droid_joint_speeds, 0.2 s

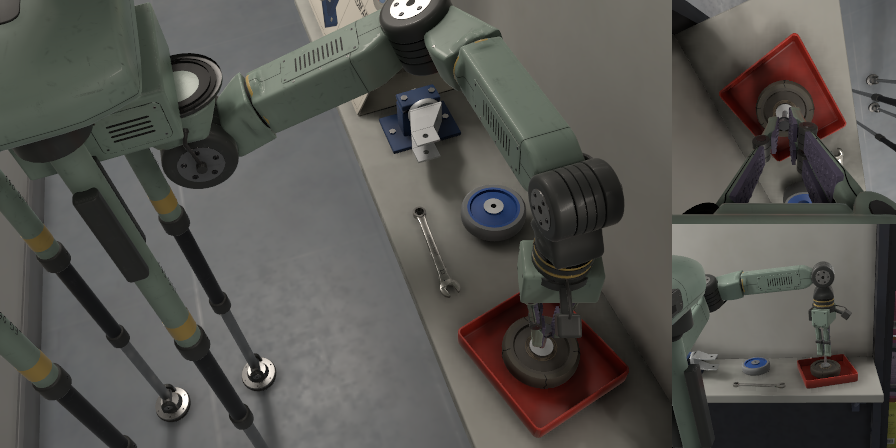R joints 1 108 86 88 72 94 19, 597 -400 93, 0 0 -100, -94 33 -1, 12. Torso joints 619. Camera 333 -761 863, 5 62 -78, 96 -25 -13

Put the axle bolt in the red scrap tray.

[-0.01, -0.03, 0.03, 0.03, 0.03, -0.03, -0.01, 0.95, 0.000]
